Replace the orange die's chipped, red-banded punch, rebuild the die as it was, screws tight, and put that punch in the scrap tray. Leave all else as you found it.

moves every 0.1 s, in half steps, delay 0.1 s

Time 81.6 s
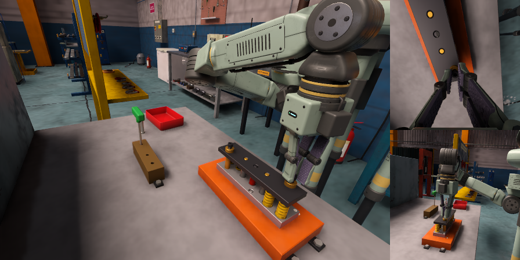C527 R549556323500600500596500528013e506522397

R500500500500478500500
R500500500
hold
hold
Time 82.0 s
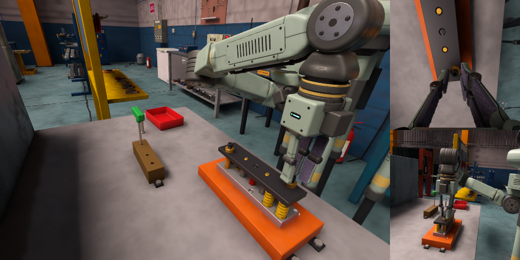C527 R550556323500600500592500539022e506523397

hold
hold
R500488500500500500540
R500476500500504500540
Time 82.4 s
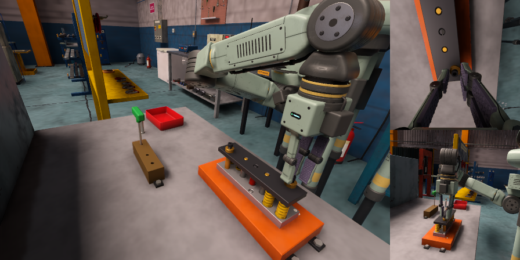C527 R550556323500600500592500539022e506523397

R497470503500518500540
R494474506499538498540
R487480513500570500540e504462530
R485488518500598500500e505454542
